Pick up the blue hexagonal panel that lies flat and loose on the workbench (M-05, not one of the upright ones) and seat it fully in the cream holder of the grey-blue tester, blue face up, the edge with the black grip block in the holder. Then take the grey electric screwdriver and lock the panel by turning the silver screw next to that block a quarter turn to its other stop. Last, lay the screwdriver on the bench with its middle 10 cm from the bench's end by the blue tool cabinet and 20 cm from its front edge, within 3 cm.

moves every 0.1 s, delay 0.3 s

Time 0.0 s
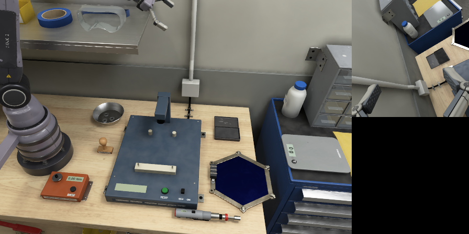C544 R495594468579561506480536409092

hold
R502496498500501499500
R506490496501501498500
R512481491503503495500
R517471485504505493494
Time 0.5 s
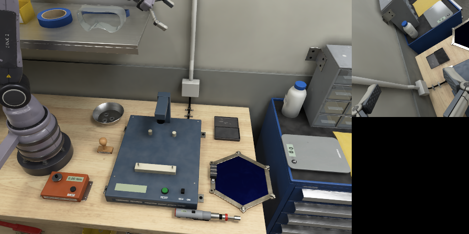C544 R495594468579561506480536409092

R522469478507509493500
R525474473512513494492
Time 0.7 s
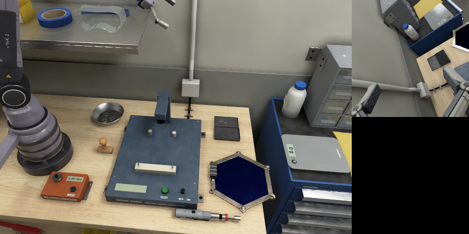C544 R498590466582558506479538410092

R527484469518518496500
R528496466523522499492
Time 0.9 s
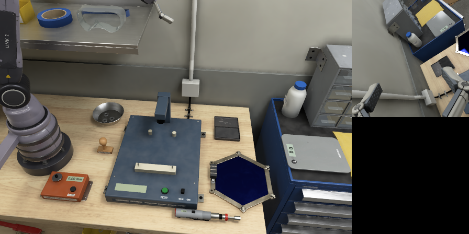C544 R502583461585553503476544413086

R528506465526524500500
R527512465527524500492
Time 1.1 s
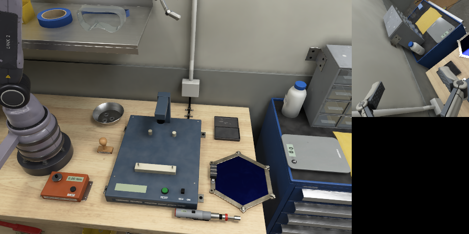C544 R508579455586550499467555424081

R526515466528525500500
R525517468528525500493
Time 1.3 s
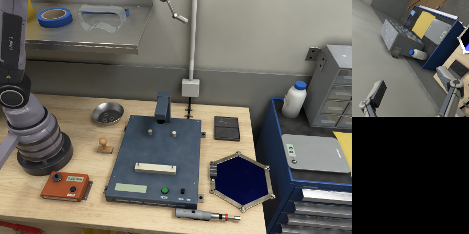C544 R514580447586551493454569443075

R523519469528525500500
R522521470528525499492
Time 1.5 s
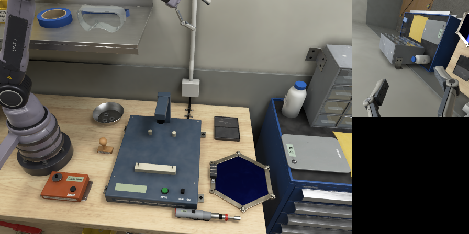C544 R520583439584553489446578469070

R521524471528525499500
R520526472528525499492
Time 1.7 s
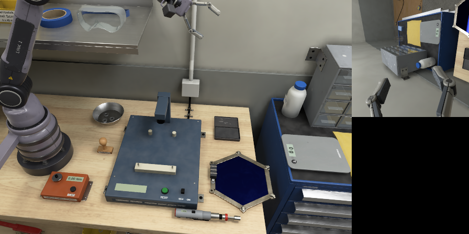C544 R524586434582555486443582489065

R519528474528526499500
R517530475527526498493
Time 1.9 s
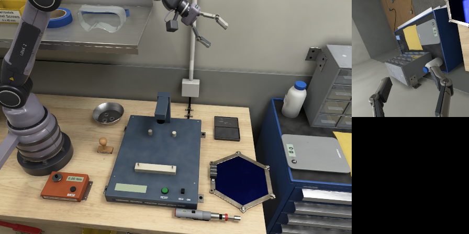C544 R530593426579559482446580525059

R516533477527526498500
R515534478527527499493
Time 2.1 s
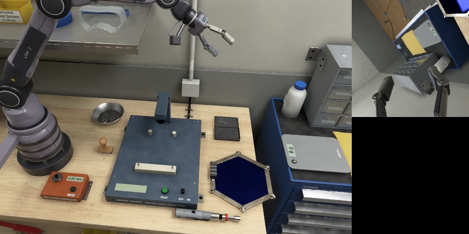C544 R533597421576562480451575545054

R514536480527527499500
R512539481526527499493
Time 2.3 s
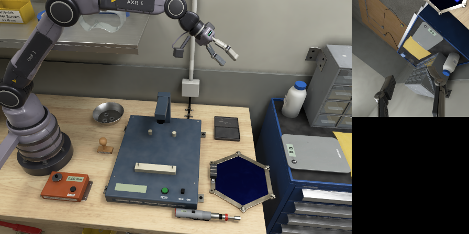C544 R537604416573565479463564568049

R510541482525527499500
R508543484525528499493
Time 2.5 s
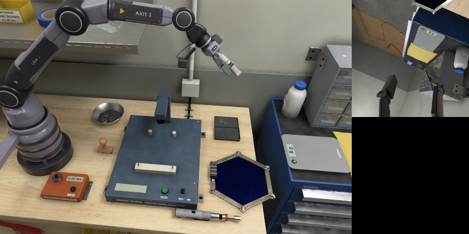C544 R541614410568570478484543589044

R506545486525529500500
R505546488525529501496
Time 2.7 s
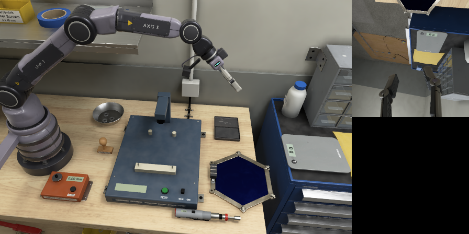C544 R543621407565573478499530595039

R503548490524529501500
R500550491523530501500
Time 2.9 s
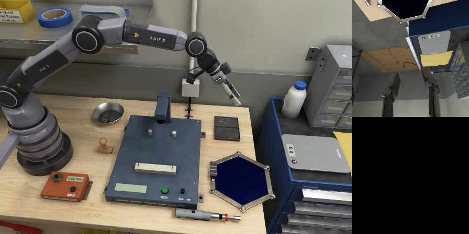C544 R545633403559578479525507597034

R498551493522530502500
R495553496521530504500
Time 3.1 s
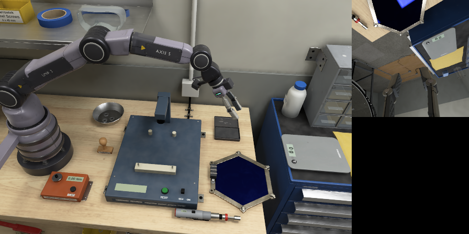C544 R545640401556581481541493591032

R492554498521531505500
R490555499520532506500
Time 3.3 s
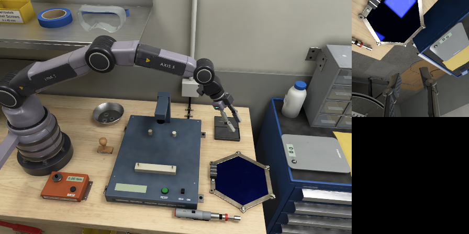C544 R545655399549586484565477573032

R487556501518532507500
R484557503516531507500
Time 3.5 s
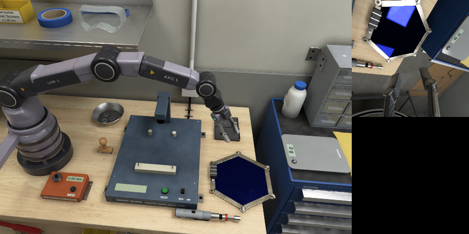C544 R544667399542590487580469551032

R485554504513526507500
R487549503510520506500
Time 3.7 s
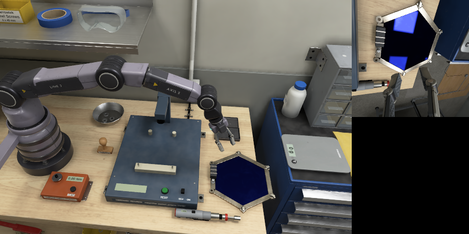C544 R541679399535593491591469525032

R492538502506512504500
R496526501502505502500
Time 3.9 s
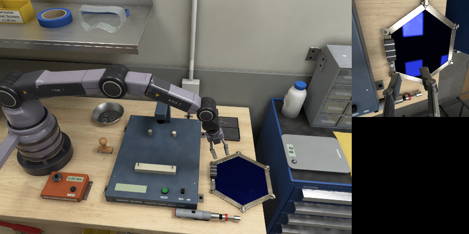C544 R538688400530595493595471507032

R498515501501502500500
hold
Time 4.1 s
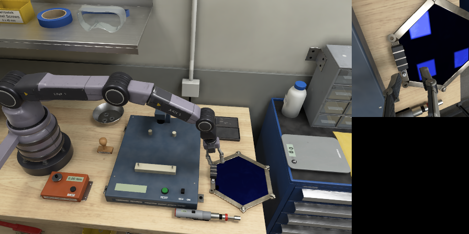C544 R536700400524597496597475491032

hold
hold
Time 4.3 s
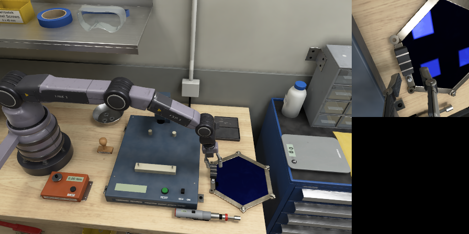C544 R535704400524597497596476490032

hold
R502506505500499500500
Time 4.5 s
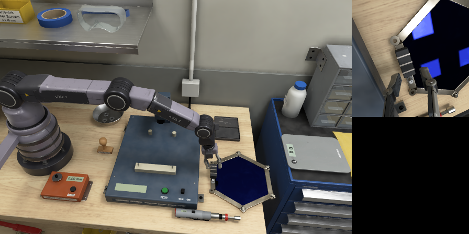C544 R535704400524597497596476489032

R502513509
R501514508
R501510504500499500500
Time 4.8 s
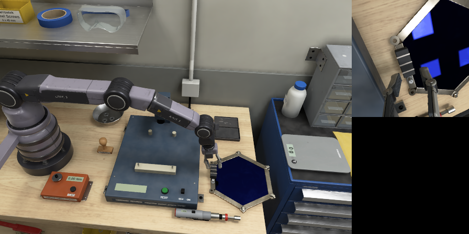C544 R535704401524597497596475490032

R501509501
R501510500
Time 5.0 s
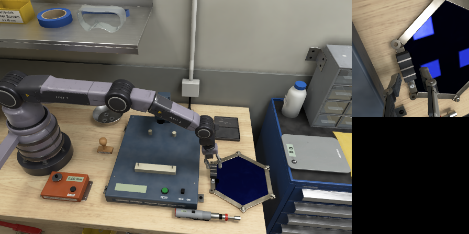C544 R536707403524597497596476490032

R500510500
R499509500
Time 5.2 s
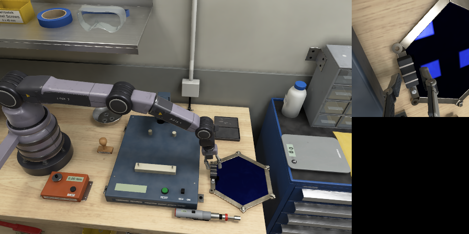C544 R536709403524597497597476491032

hold
R500501500
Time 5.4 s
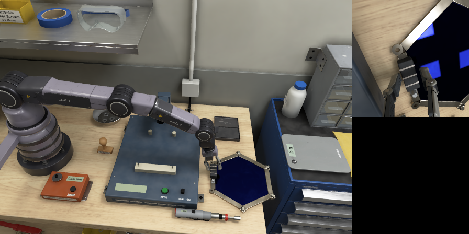C544 R536712403524597497597476491032

R501500500500500500468
hold
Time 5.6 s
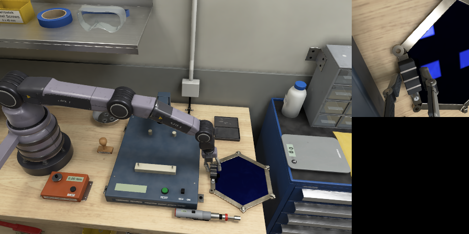C544 R536713403524597497597476491032

hold
hold
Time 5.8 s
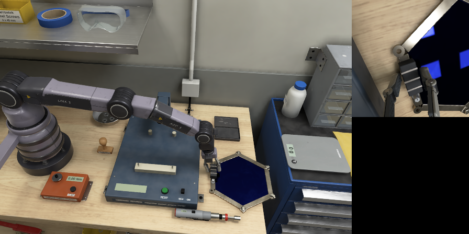C544 R536713403524597497597476491032

hold
hold
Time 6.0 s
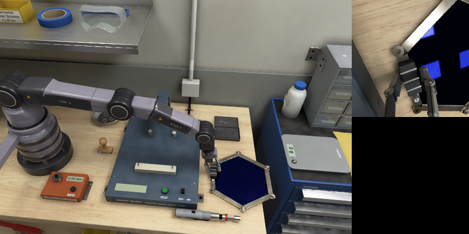C544 R536713403524597497597476491026

hold
R500500500
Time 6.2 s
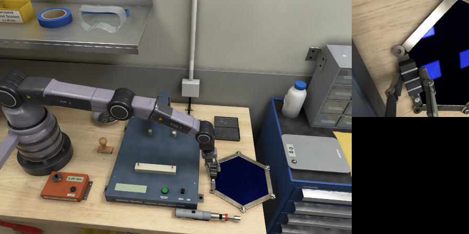C544 R536713403524597497597476491026

hold
hold
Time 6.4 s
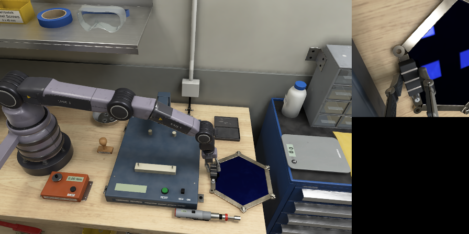C544 R536713403524597497597476491026

R501495500
R501489500
R503478500
R503470499
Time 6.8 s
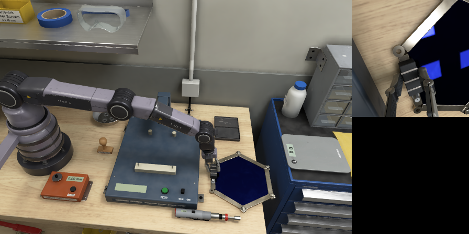C544 R536713403524597497597476491026

R502465499499499499500
R499465498499496499500
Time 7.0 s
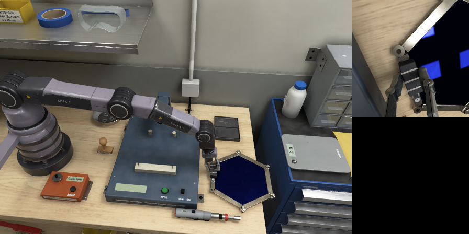C544 R536711404523597498597477491026

R492470497500492499500
R484477495500488499500
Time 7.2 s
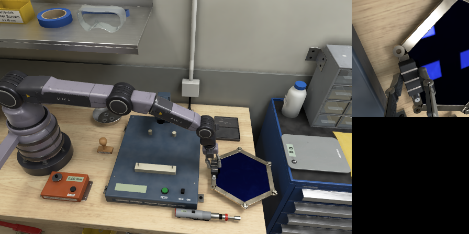C544 R536705403523597498597477491026

R477483494500483499500
R471487493499480500500
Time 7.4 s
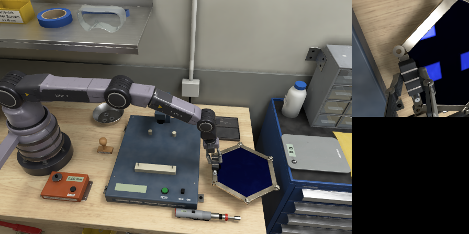C544 R536698403523597498597477494026

R470490492499480500500
R471491493500480499500
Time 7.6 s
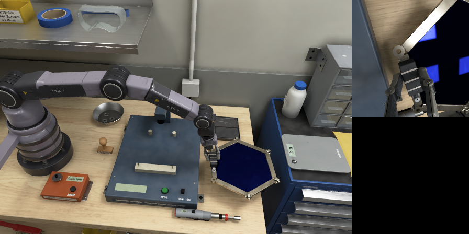C544 R531692402524597501597476506026

R472492494500480499500
R472494496500479500500
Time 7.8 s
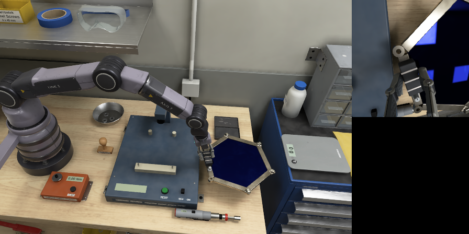C544 R524690400523597504595477522026

R473495496500479500500
R473496497500480499500
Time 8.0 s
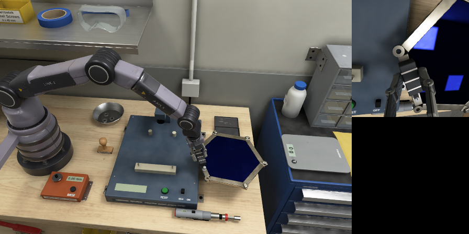C544 R518688399522597507590476536026

R473497497500480499500
R473497498501479500500
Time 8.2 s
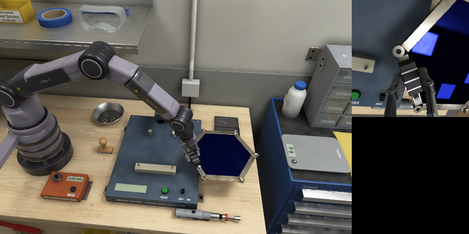C544 R512687398520597511583477550026

R474498500501479500500
R474500500500479499500
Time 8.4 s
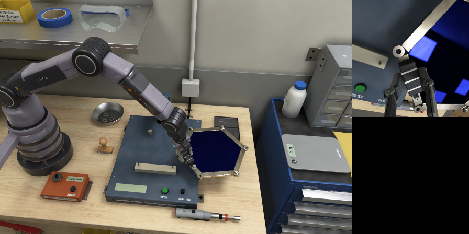C544 R506686397519597514574477563026

R474501501500479499500
R475502502501480500500
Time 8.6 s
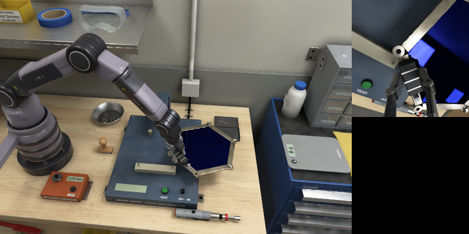C544 R500686397516597517563477574026

R475503503501480500500
R476504504501480500500
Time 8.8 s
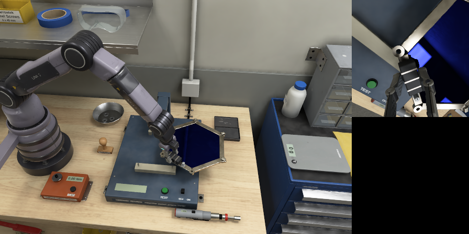C544 R494686397513597519550477583026

R479504504501482500500
R483503503501486499500
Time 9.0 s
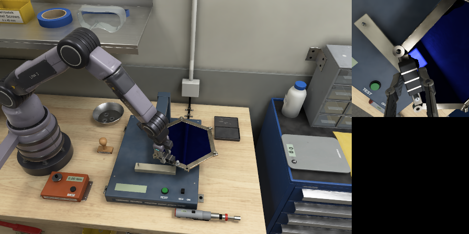C544 R488687398510597521537477590026

R489502503501491499500
R494501502501495500500
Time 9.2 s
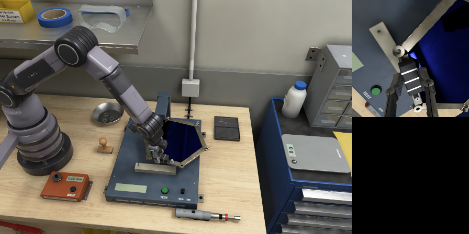C544 R483688399506597522523477595026

R497500501
R499499500501499500500
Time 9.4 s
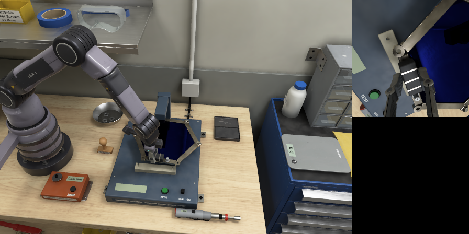C544 R480689399505597523513477596026

R500499500
hold
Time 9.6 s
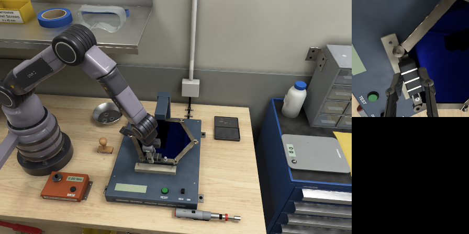C544 R479689400504597523511477597026

hold
R499500499
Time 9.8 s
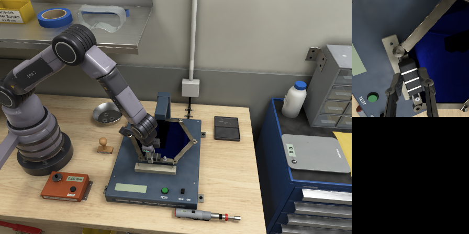C544 R479689400504597523510477597026

R497501498502500499500
R496501498
R496501498501500498500
R496501497
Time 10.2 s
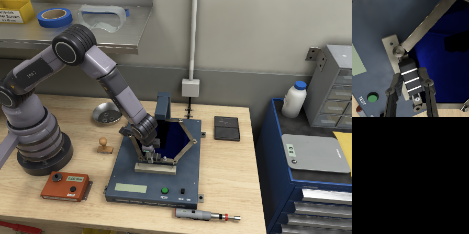C544 R479689400504597523510477597026

R495501497501500499500
R497502498501500499500
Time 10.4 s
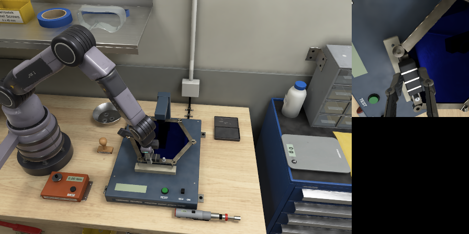C544 R477690399505597524510476597026

R500503499
R500504500
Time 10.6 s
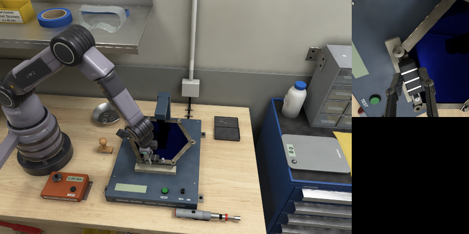C544 R476691398506597523509476597026

R500505501
R500505501
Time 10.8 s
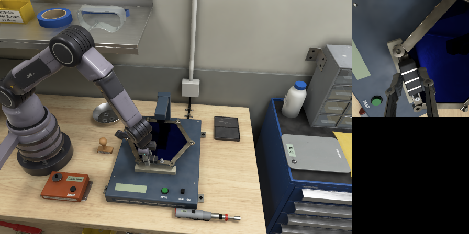C544 R476691398506597524509476597026

R500504500
R500504500
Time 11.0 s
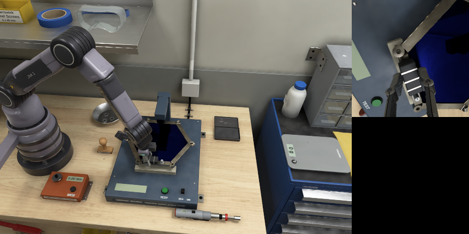C544 R476692398506597523509476597026

R500505500
R500505500
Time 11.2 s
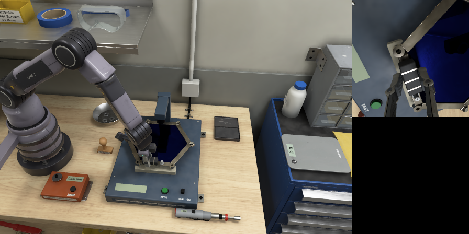C544 R476694398506597523509476597026

R500505500
R501504500
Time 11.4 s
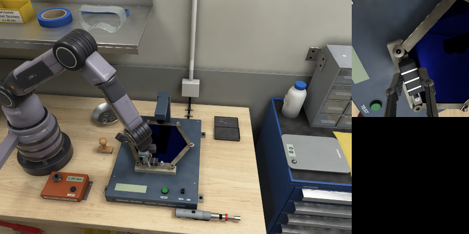C544 R476695398506597523509476597026

R500504500
R500499500
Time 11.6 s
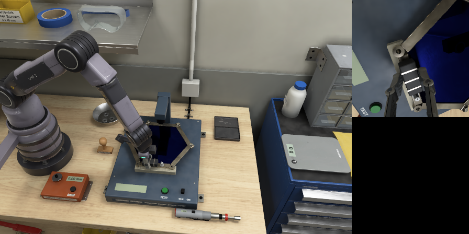C544 R476696398506597523509476597026

hold
hold
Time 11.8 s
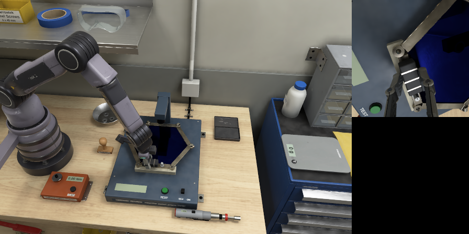C544 R476696398506597524509476597026

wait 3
R500501500
R500502500
R500503500
hold
R500501500
R500499500
R500498500
hold
hold
R500499500
R500501500500500500512
hold
hold
